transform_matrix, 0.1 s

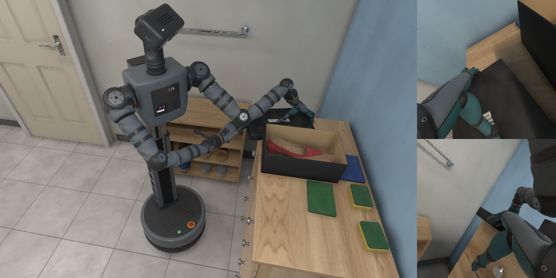R 195 316 -25, -18 70 -69, -5 69 72, 96, tips 15 -12 123, 21 106 124, 4 106 125, -12 106 122, -28 104 102. L 355 573 22, 0 -14 -99, -50 -86 12, 96, tips 15 36 106, 21 -131 106, 4 -130 108, -13 -131 104, -31 -125 83. Camera 930 -360 855, -60 42 -69, 57 82 1
right matrix: -0.982 -0.051 -0.183 0.195 -0.167 0.693 0.702 0.316 0.091 0.719 -0.689 -0.025; gripper: 0.096; thumb: 0.015 -0.012 0.123; index: 0.021 0.106 0.124; middle: 0.004 0.106 0.125; ring: -0.012 0.106 0.122; little: -0.028 0.104 0.102
left matrix: 0.866 -0.501 -0.001 0.355 -0.496 -0.857 -0.141 0.573 0.070 0.123 -0.990 0.022; gripper: 0.096; thumb: 0.015 0.036 0.106; index: 0.021 -0.131 0.106; middle: 0.004 -0.130 0.108; ring: -0.013 -0.131 0.104; little: -0.031 -0.125 0.083

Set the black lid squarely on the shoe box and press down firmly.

right matrix: -0.982 -0.050 -0.182 0.198 -0.165 0.694 0.701 0.319 0.091 0.718 -0.690 -0.026; ring: -0.013 0.107 0.122
left matrix: 0.866 -0.501 -0.003 0.353 -0.496 -0.856 -0.145 0.569 0.070 0.127 -0.989 0.021; index: 0.021 -0.130 0.107
